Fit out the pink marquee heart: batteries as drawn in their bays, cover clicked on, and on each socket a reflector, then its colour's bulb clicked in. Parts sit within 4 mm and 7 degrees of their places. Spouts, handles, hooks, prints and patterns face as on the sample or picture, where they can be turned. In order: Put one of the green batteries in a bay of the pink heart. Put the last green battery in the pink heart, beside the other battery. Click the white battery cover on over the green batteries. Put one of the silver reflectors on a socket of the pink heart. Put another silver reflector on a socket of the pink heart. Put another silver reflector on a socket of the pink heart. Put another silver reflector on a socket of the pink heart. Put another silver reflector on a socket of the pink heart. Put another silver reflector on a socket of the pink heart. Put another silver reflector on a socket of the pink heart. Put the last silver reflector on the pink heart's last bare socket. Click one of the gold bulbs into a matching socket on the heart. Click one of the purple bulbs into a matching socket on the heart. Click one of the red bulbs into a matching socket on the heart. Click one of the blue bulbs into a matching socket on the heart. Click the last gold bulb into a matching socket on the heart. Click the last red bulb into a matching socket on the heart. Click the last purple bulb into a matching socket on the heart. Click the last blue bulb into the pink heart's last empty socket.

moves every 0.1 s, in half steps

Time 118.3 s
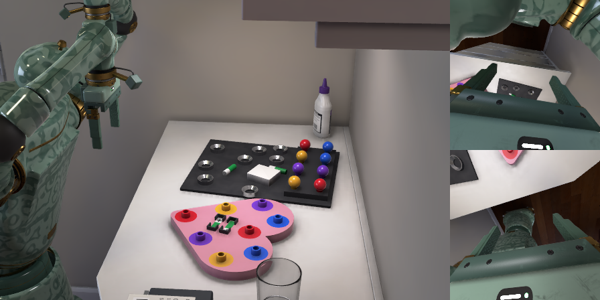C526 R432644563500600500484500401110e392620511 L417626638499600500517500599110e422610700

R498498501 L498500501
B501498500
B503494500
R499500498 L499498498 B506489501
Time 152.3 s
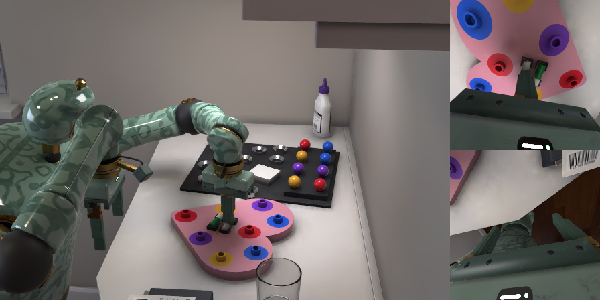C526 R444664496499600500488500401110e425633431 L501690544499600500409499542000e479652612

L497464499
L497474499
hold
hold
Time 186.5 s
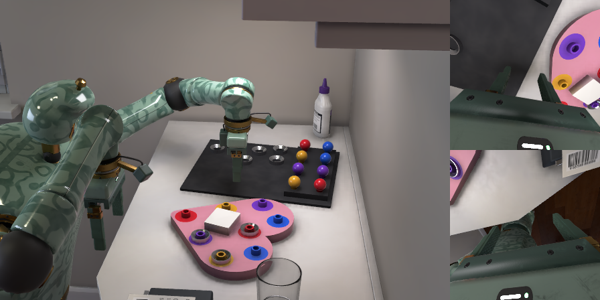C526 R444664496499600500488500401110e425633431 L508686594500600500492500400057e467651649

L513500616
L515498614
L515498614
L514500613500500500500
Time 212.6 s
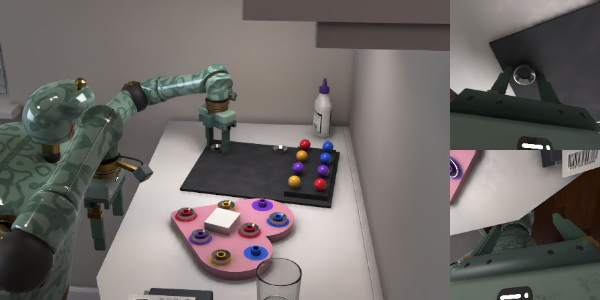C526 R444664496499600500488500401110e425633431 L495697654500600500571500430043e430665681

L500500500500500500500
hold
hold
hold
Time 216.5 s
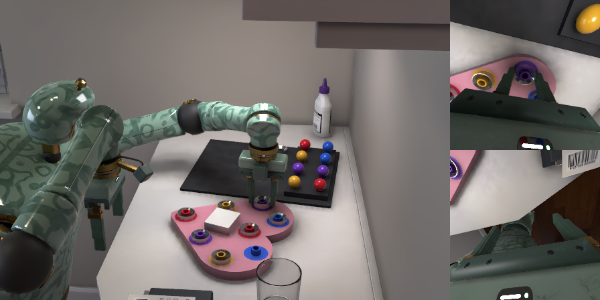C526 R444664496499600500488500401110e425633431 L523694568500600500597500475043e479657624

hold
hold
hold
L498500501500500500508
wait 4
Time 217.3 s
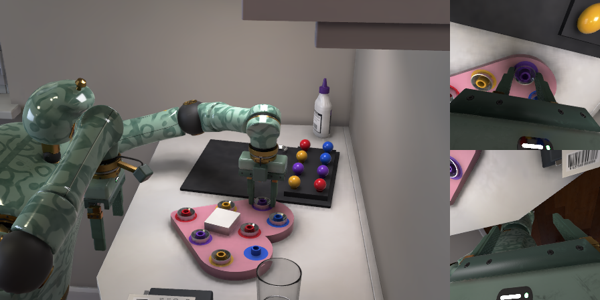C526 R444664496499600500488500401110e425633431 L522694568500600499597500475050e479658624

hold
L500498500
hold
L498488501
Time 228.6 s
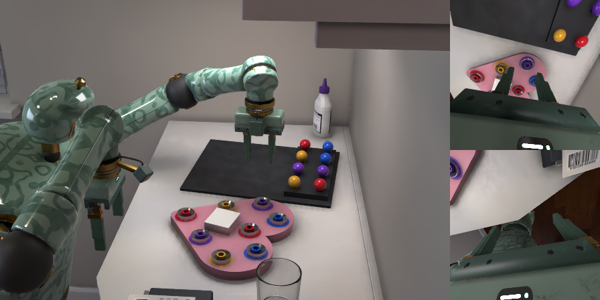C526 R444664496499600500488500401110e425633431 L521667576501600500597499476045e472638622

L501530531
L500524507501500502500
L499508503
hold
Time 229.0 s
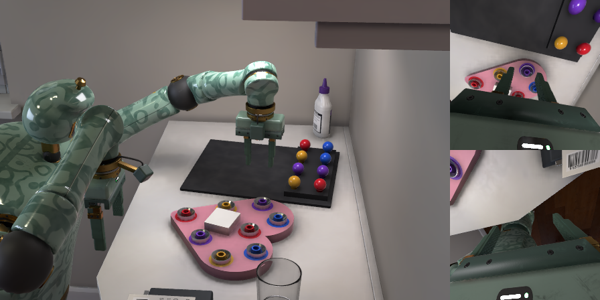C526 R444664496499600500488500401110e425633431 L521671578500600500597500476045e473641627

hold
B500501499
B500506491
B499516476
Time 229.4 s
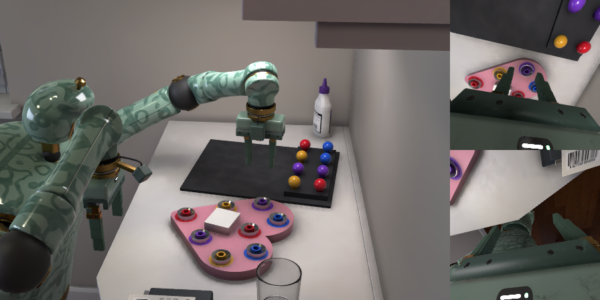C526 R443664496499600500487500401110e424633431 L522671576500600500597500474045e473641626

B499528458
B500538444
B501544435
B500546432
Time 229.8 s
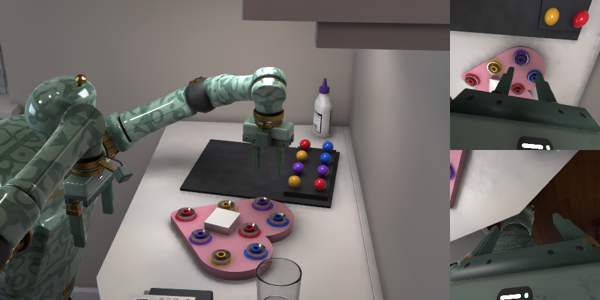C526 R435664499499600500470500404110e407633437 L526671565500600500591500459045e485641623

B500544434
B500539441
B500531453
B500521469
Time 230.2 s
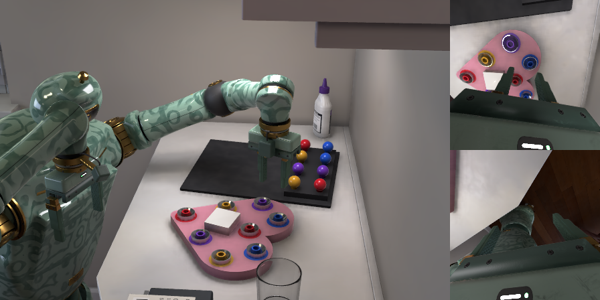C526 R427664503499600500456500410110e388633446 L527671553500600500583500445045e497641616

B500509486
hold
hold
hold
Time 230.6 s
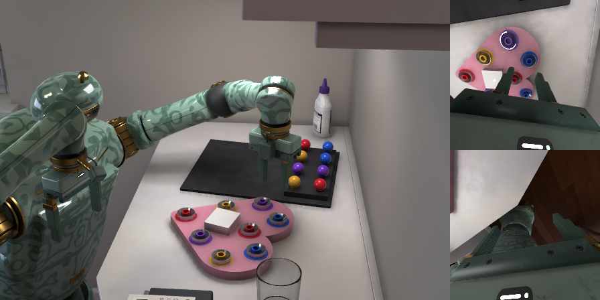C526 R427664503499600500454500411110e386633448 L527671552500600500583500444045e499641615

hold
hold
hold
L504500514
L511502528
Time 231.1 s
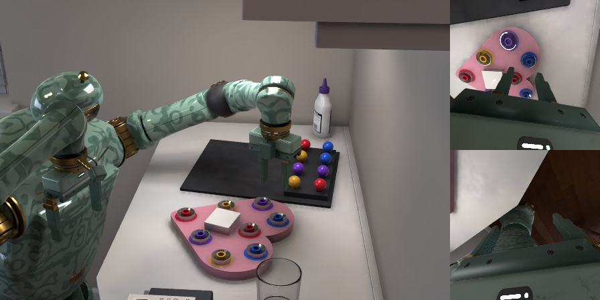C526 R427664503499600500454500411110e386633448 L528671553500600500583500444045e499641615

L521506551
L528510570
L536514584
L538514588
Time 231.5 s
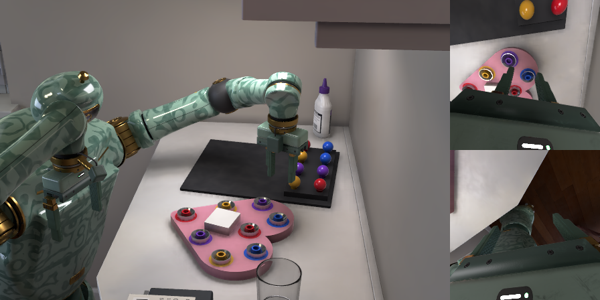C526 R427664503499600500454500411110e386633448 L534674566501600500583499444045e500643626

L538516588501500502500
L538518588
L537522583500500500500
L532526575
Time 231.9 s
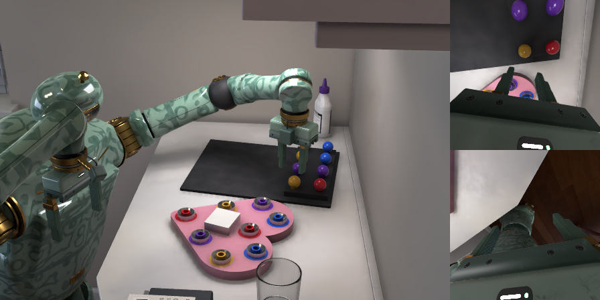C526 R427664503499600500454500411110e386633448 L543678584500600500583500444045e499646639

L520530549
L509530521
L502520503
hold
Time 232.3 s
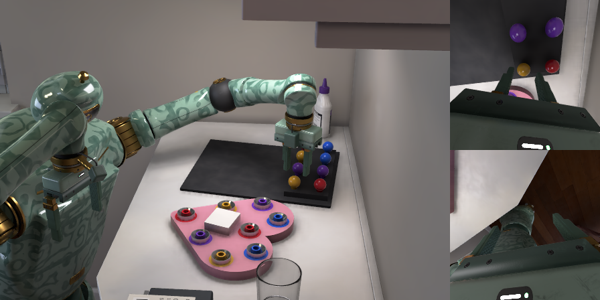C526 R427664503499600500454500411110e386633448 L546684590500600500583500444045e499650643

hold
hold
L494520499
L490540499
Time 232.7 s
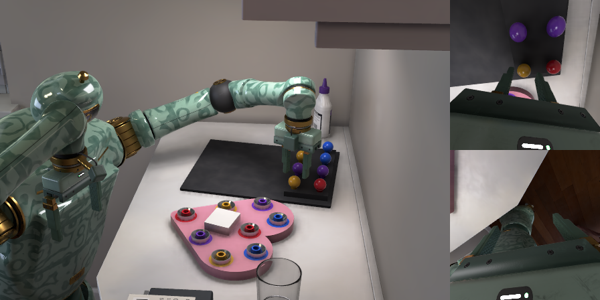C526 R427664503500600500454500411110e386633448 L545686590500600500583500444045e500650644

L493542500
L496528500
L497512499
hold
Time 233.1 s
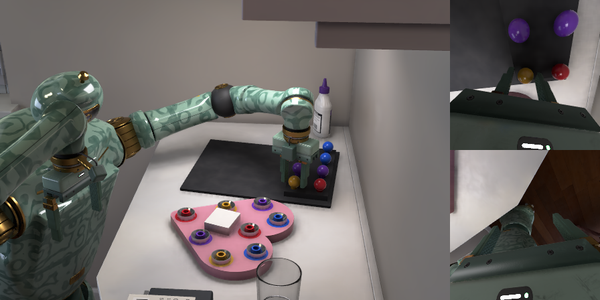C526 R427664503499600500454500411110e386633448 L544692590500600500583500444045e500655646

hold
L500498500501500502473
hold
hold
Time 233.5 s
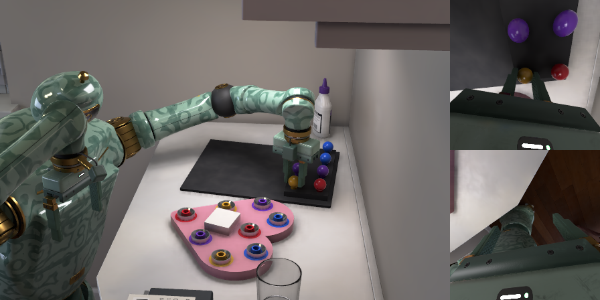C526 R427664503499600500454500411110e386633448 L545692590500600501583501444029e500654645

hold
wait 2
L498480501
L495460496499498498500
L483444473499488498500
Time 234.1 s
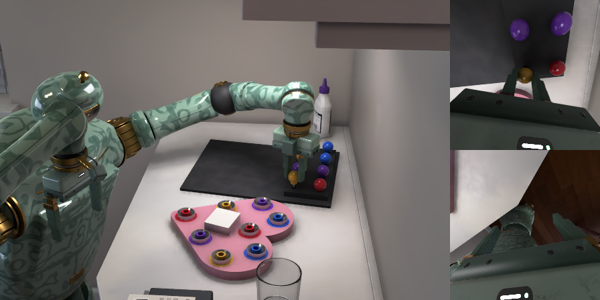C526 R427664503499600500454500411110e386633448 L544686589500600500583500445029e500652645

L467440450500476500500
L455450427500472500500
L446468413500470500500
L442484407500470500500
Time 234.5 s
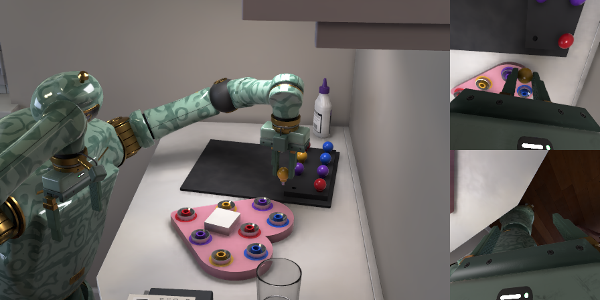C526 R427664503499600500454500411110e386633448 L534678573500600501593500463029e500647635

L441492405500470500500
L441496405497470499500
L441498405497470499500
L442498407500472500500
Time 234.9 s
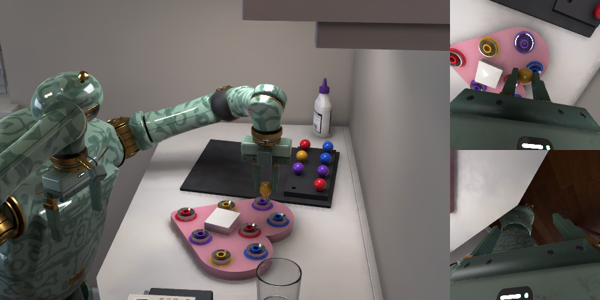C526 R427664503499600500454500411110e386633448 L521677554500600500599500484029e502647621

L444498406500472500500
L442498404499470498500
L441500405499470498500
L442498407497470499500e477496417
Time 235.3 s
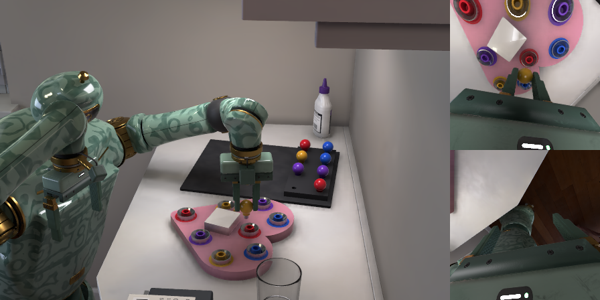C526 R427664503499600500454500411110e386633448 L509677533500600501600500506029e499647603

L442498407497470499500e469492420
L443500408497470499500e464494419
L446506413499472498500
L465518442499482498500
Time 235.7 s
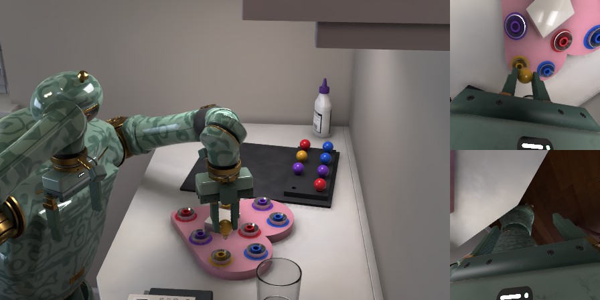C526 R427664503499600500454500411110e386632448 L497678515500600501597500526029e492646586

L484530472
L497522492
hold
L498498501
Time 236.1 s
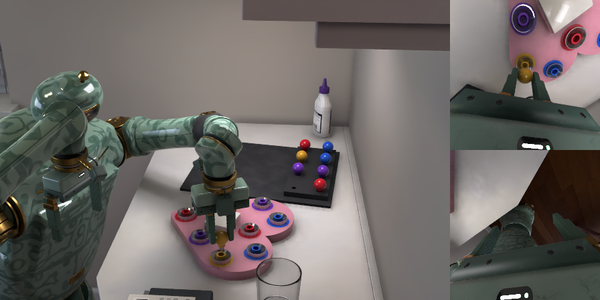C526 R427664503499600500454500411110e386632448 L496682513500600500596500527029e491649582

hold
hold
hold
hold
L499498503
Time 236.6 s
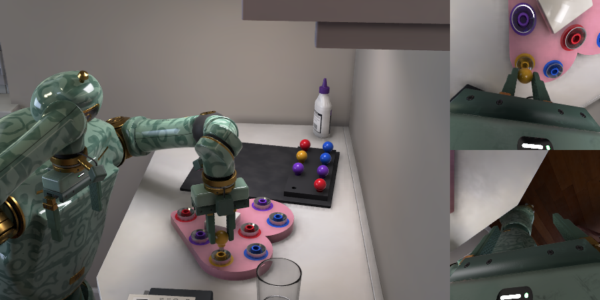C526 R427664503499600500454500411110e386632448 L496682513500600500596500527029e491649583

hold
hold
hold
L499508503
L498516504
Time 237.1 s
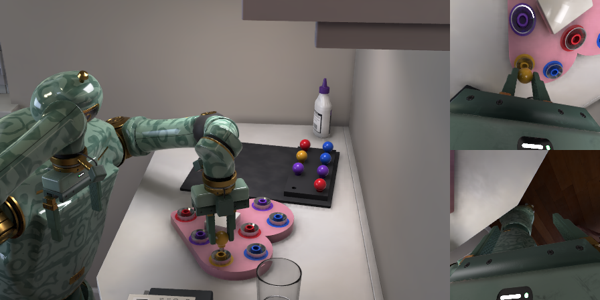C526 R427664503499600500454500411110e386632448 L496683514500600500596500527029e492649583

L498524504
L497524502
L498518501
L500512500
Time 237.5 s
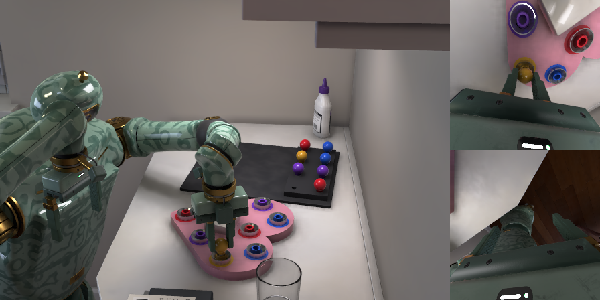C526 R427664503499600500454500411110e386632448 L496688514500600500596500527029e493653584

hold
hold
L499510503
L498518504
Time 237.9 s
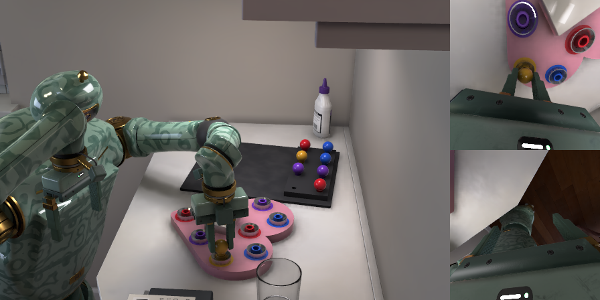C526 R426664503500600500454500411110e386632448 L496688514500600499596500527029e494653584

L496528505
L496538505
L496540505
L496536505
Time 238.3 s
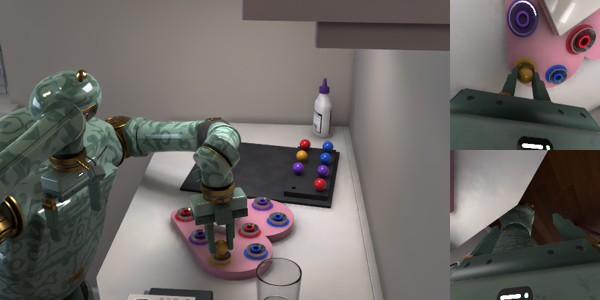C526 R426664503500600500454500411110e386632448 L496689514501600498596499527029e494654585

L498524504
L498510501
L498502501
L498494501
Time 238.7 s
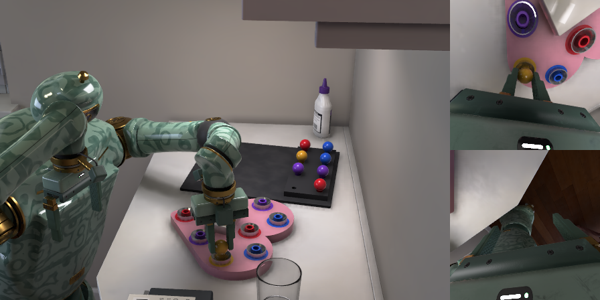C526 R427664503499600500454500411110e386633448 L496689514500600500596500527029e494654584

hold
L498492501
hold
hold
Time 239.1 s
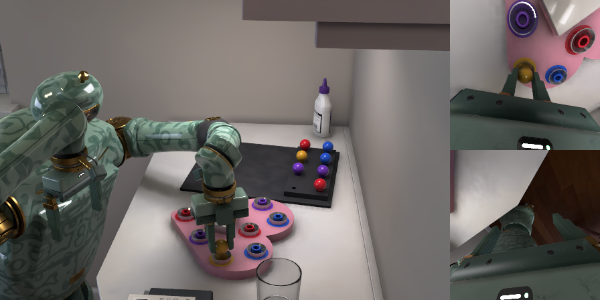C526 R427664503499600500454500411110e386632448 L496688514500600500596500527029e494653584

hold
L498498501
L498500501
L498500501
L498498501500502500512
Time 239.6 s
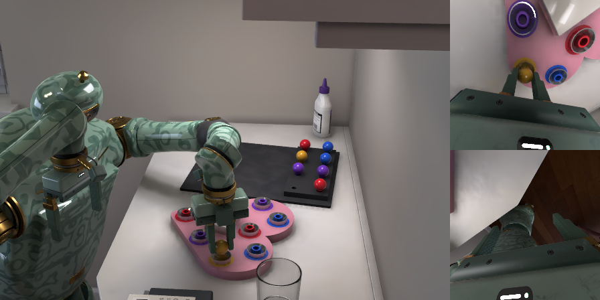C526 R427664503499600500454500411110e386632448 L496689514500600500596500527030e494653584

hold
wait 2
L500498500
L498482501
L499462503
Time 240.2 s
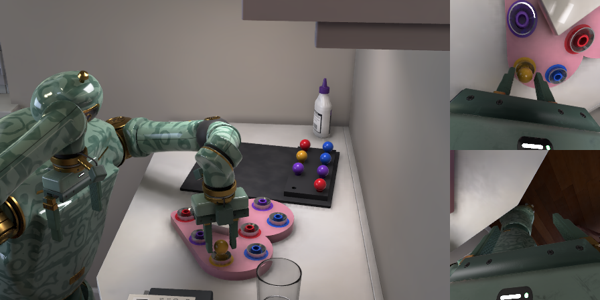C526 R427664503499600500454500411110e386632448 L496687514500600500596500527041e493652584

L505434511
L514420522498502501500
L533442548498506501500
L552476573500508500500
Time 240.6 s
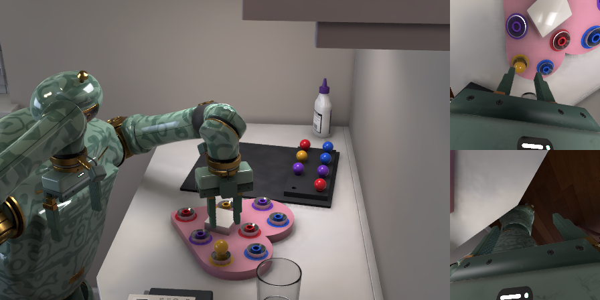C526 R426664503500600500454500411110e386632448 L500674519500600500597500525041e492643588

L564496587500508500500
L565498589501508502500
L562498588501510502500
L562500588502510499503
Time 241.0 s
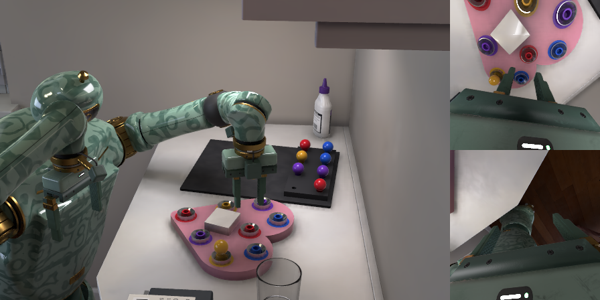C526 R427664503500600500454500411110e386633448 L514673537499600499598501518041e498643604

L564500587502508499500
L564498587500508500500
L564498587501508502500
L562500588501508502500
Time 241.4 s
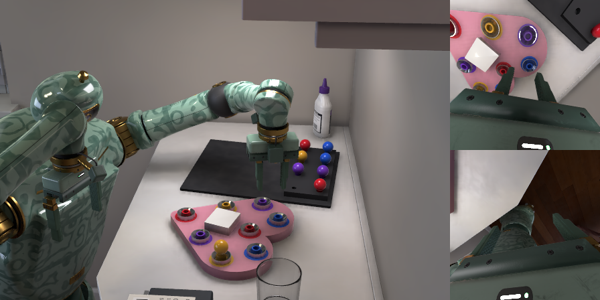C526 R427664503500600500454500411110e386633448 L528673555499600499599501512044e500642618

L561500587500508500500
L561500587502508499500
L564498587502508499500
L563498586500508500500
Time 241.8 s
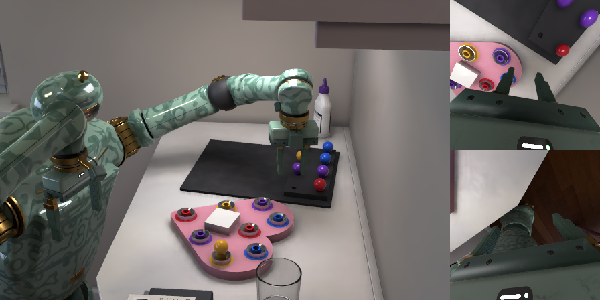C526 R427664503500600500454500411110e386632448 L542674573499600500600501506044e499642628

L564498587500510500500
L564498587502510499500
L563498586502508499500
L562500584502508499500
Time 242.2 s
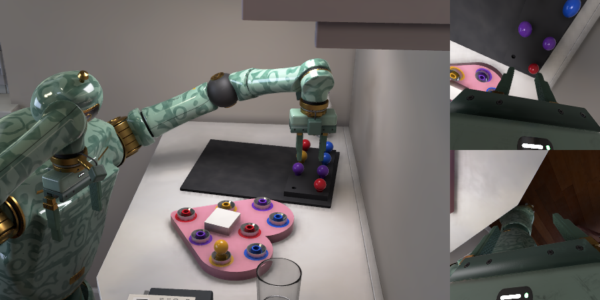C526 R427664503500600500454500411110e386632448 L555674591499600500600501499044e499641631

L557516577499508498500
L549532564501508497500
L528544539502506499500
L510542512502506499500
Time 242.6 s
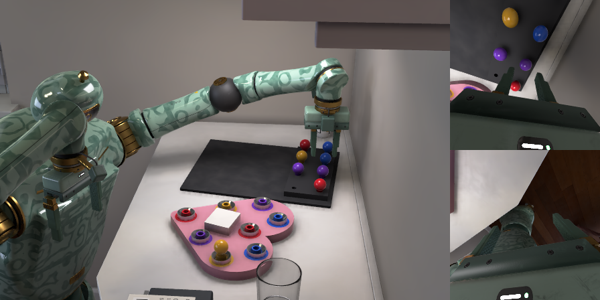C526 R427664503499600500454500411110e386632448 L565680604499600499600501494044e500645631

L500526500
hold
hold
hold
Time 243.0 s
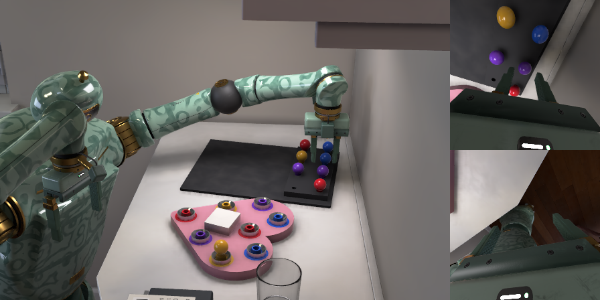C526 R427664503499600500454500411110e386632448 L566683604500600500600500492044e501647633

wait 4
L497500499
hold
hold
hold
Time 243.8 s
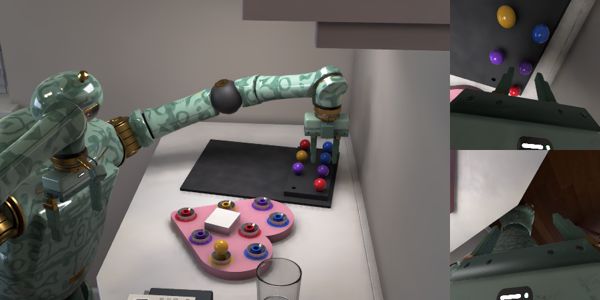C526 R427664503499600500454500411110e386632448 L565683604500600500600500492044e501647633

L499522503
L499542503
L500544504
L498530501
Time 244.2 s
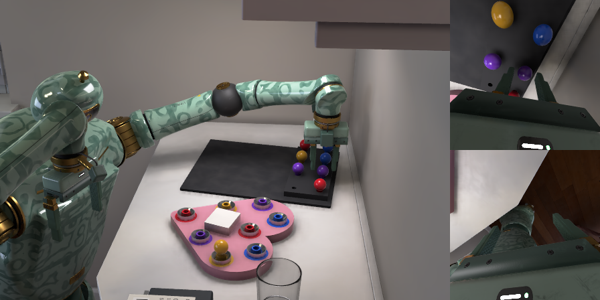C526 R427664503499600500454500411110e386633448 L566690605500600500600500492044e501650636

hold
L498502501
hold
L500500500500500500473
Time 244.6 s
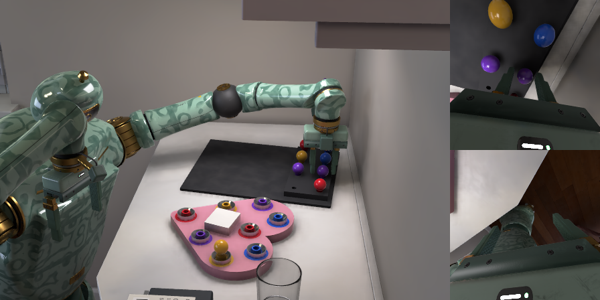C526 R427664503499600500454500411110e386632448 L565692605500600500600500492044e502651637

hold
hold
L498498501
hold
hold
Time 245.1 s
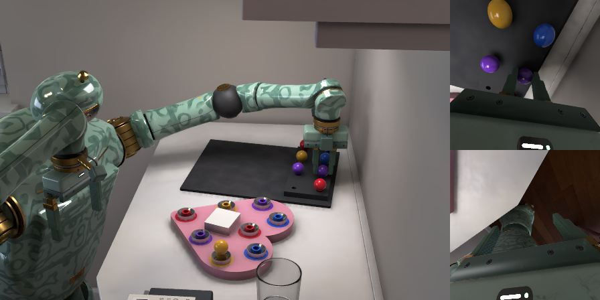C526 R427664503499600500454500411110e386632448 L566692605500600500600500492029e502651637

L497478499
L492458495
L473442477
L450438456e491472508
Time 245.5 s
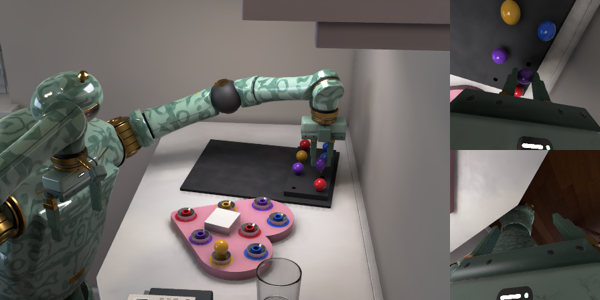C526 R427664503499600500454500411110e386632448 L562683601500600500600500492029e501647636

L429452439e489480517
L417472427e494490516
L412488423e498500511
L412494423
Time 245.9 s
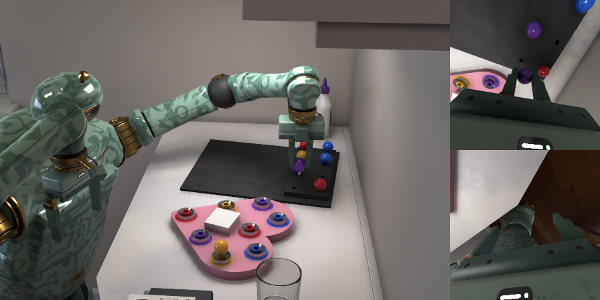C526 R427664503499600500454500411110e386633448 L545678587501600500600499492029e499645639

L412498423
L411500422
L413500421
L413498421
